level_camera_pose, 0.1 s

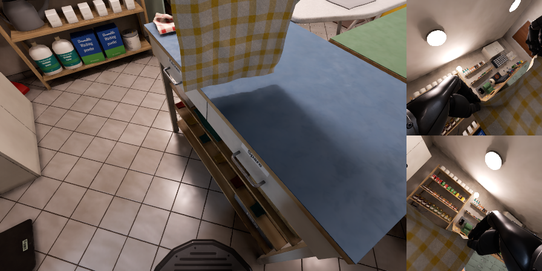R 209 -26 540, -36 66 66, -31 -75 58, 0, tips 15 36 125, 21 51 126, 4 51 125, -12 47 122, -27 49 110. L -40 -26 458, 6 66 75, -5 75 -66, 0, tips 14 -39 126, 21 -50 125, 3 -50 125, -12 -46 121, -28 -49 109. Base. Head 0 49. Camera 1306, 0 81 58, 100 0 0
R552494385464566566469425558000t500500500i500500500m500500500r500500500l500500500 L490493364506566575495575434000t500500500i500500500m500500500r500500500l500500500 B500500500 E500500

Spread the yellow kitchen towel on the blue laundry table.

R556494388461566564466425556000t501518493i499490496m500496498 L495494364503566575497575434000t502481494i499509496m500504498l500499500 E500499
